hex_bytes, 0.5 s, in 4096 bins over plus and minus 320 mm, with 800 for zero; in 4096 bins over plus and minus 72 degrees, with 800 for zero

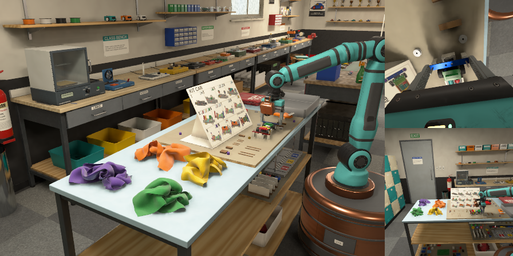R 418 556 1676, 0 100 1, 85 1 -53, 91. Base. Camera 618, 0 33 94, 100 0 0

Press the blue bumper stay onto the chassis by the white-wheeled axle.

7FF80485980080080042B800800800
